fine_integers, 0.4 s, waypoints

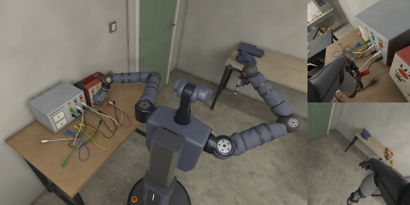R 506 -186 397, 0 0 -100, 100 0 0, 96, tips 15 -12 123, 21 106 124, 4 106 125, -13 107 122, -28 104 102. L 139 655 121, 12 18 -98, 99 -8 11, 0, tips 17 -37 106, 19 -53 108, 7 -45 63, -10 -42 56, -22 -41 51. Base. Camera -583 -149 1107, 66 32 -68, 49 -87 7
50573,-18621,39667,-22207,-22207,-5,9600,1494,-1206,12305,2111,10565,12424,395,10633,12532,-1255,10669,12163,-2815,10436,10223,13859,65540,12101,-22438,-21013,-3303,0,1694,-3661,10623,1901,-5269,10759,656,-4487,6301,-956,-4159,5619,-2169,-4141,5086,0,0,0

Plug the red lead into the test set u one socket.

50587,-18555,39678,-22203,-22212,10,9600,1492,-1200,12307,2112,10562,12425,393,10631,12533,-1256,10666,12164,-2815,10434,10224,9564,66485,13390,-21119,-23050,-3987,0,1831,-4219,10354,2005,-4738,10453,654,-4391,6429,-1011,-4267,5564,-2128,-4105,5129,7,0,-6
